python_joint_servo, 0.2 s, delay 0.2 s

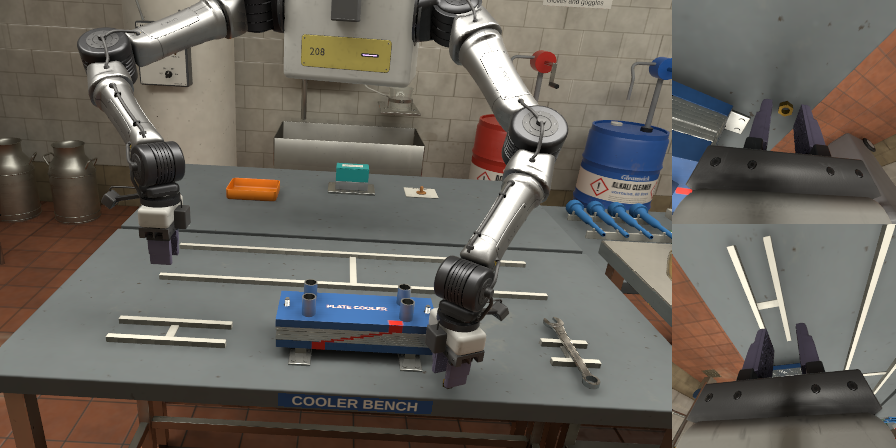R joints 69 39 -101 87 74 -66 -49, 531 -228 152, 1 0 -100, -98 -21 0, 30. L joints 53 33 -88 56 73 -58 -29, 560 314 28, 0 0 -100, 83 56 0, 30. Torso joints 572. Base. Camera 1331 266 606, -90 -19 -39, -23 97 5
right.servo_j([1.210, 0.676, -1.757, 1.515, 1.283, -1.154, -0.852])
right.gripper.move(0.030)
left.servo_j([0.924, 0.572, -1.533, 0.970, 1.272, -1.013, -0.508])
left.gripper.move(0.030)
torso.move(0.572)
base.move(0.000, 0.000, 0.000)

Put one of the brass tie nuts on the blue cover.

left.servo_j([0.902, 0.532, -1.524, 0.889, 1.281, -0.987, -0.551])
left.gripper.move(0.000)
